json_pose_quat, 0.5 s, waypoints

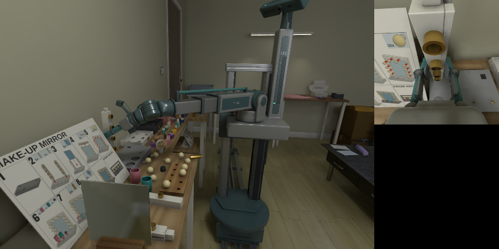R 519 -673 186, 1 -87 -50, -100 -1 0, 31. Base. Camera 1306 -194 492, -94 -15 -29, -16 99 1
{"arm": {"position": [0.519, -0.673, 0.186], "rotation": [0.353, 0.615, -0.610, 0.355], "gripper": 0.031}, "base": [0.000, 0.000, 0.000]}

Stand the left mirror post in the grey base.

{"arm": {"position": [0.518, -0.671, 0.171], "gripper": 0.000}}
